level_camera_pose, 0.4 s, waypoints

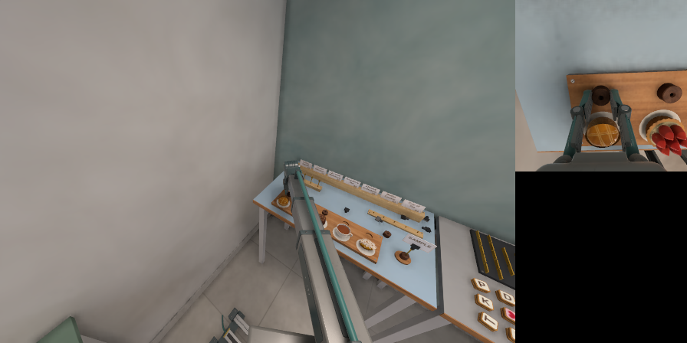R 197 759 743, 10 99 14, 79 0 -62, 29. Base. Camera 795, 0 62 78, 100 0 0
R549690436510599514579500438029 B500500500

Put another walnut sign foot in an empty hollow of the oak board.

R549690436510599514579500438044
